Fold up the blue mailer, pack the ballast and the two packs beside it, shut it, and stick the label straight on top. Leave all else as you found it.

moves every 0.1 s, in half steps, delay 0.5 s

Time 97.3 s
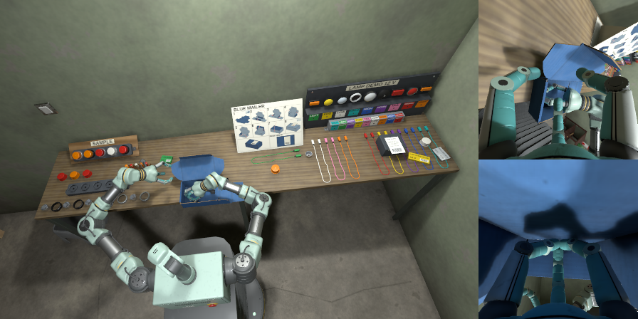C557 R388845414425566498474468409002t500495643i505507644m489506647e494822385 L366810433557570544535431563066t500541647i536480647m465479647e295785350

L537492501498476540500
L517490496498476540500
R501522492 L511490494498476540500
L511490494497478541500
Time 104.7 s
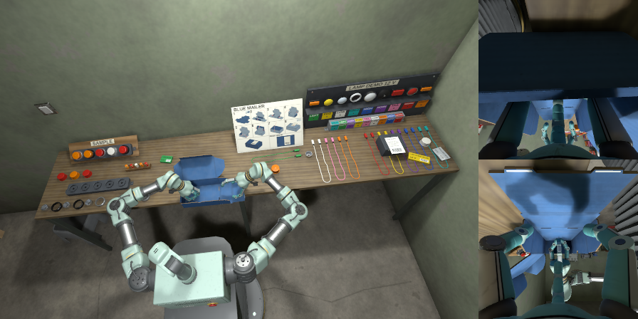C557 R450835417426567495472463411091t500447647i546527647m454527647e535811365 L398844413532594508447511584001t500507645i507495645m492495646e320787371

Rt500491500i508504500m492504500 Lt500507503
Rt500482500i515509500m485508500 Lt500507504i505499503
Rt500476500i521512500m479512500 Lt500508504
Rt500478497i523513496m477513496 Li506499504
Rt500477491i523513490m477513490 Lt500509504i507498504
Rt500476486i523513485m477513485
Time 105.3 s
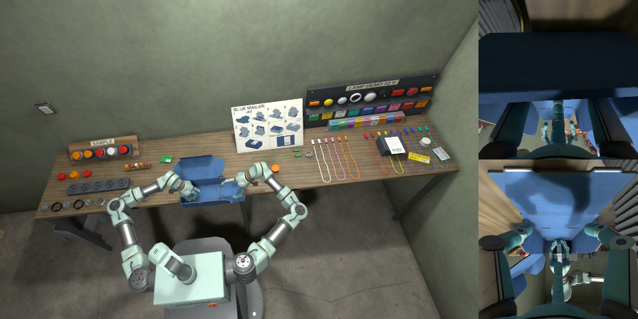C557 R450835417426567495472463411095t500444647i548528647m452528647e535811366 L398844413532594508447511584001t500507645i506496645m491495647e320787371

Rt500476483i521512484m479512484 Lt500510505i508498504
Rt500485489
Rt500492493 Lt500511505i509497504
Rm497502498
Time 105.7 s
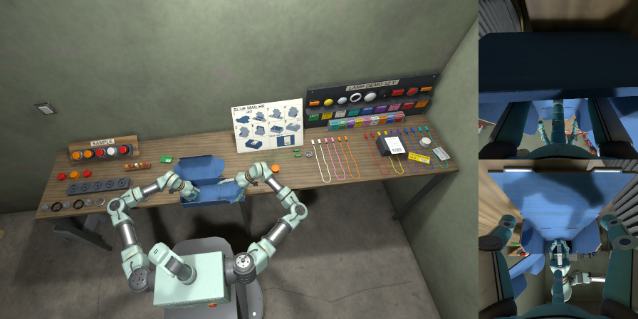C557 R450835417426567495472463411142t500415644i575543644m425543644e535811366 L398844413532594508447511584001t500508645i506496646m491495647e320787371

Ri503502498 Lt500512505i510497504
R501498504 L501516502 B499501499
R502498512500498500500 L502516506t500513505 B496504497
R504498517 L504516512i511497504 B493507496
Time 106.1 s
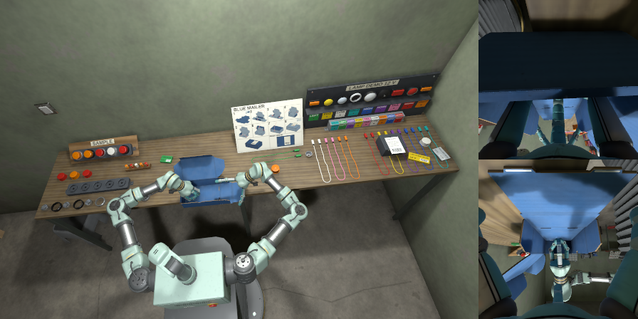C557 R450835417426567495472463411142t500392628i593553631m407554630e535811366 L398844413532594508447511584001t500508646i506496646m491495647e320787371

R501498520 L504516515500498500500t500514506i511496505 B491508495
R503496523500498500500 L504516517i511496505 B491509494
R504498525 L504518517498496501500t500513505i511495505 B492508495
R503498523500498500500 L503518516t500513505 B493507496
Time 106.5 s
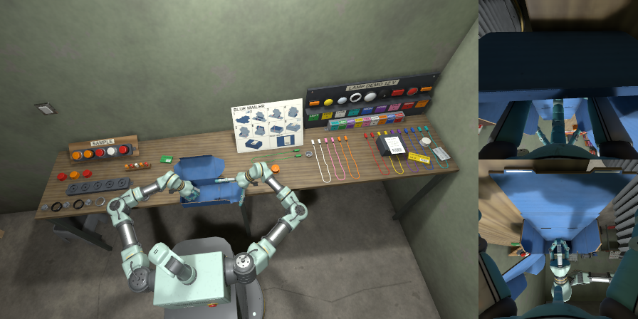C557 R451835417426567495472463412142t500391627i596555628m404555629e535810365 L398844413532595507447511584002t500508646i507496646m491495647e320787371

R501500517 Li511495505 B495505497
L498518507
Li511494505
hold
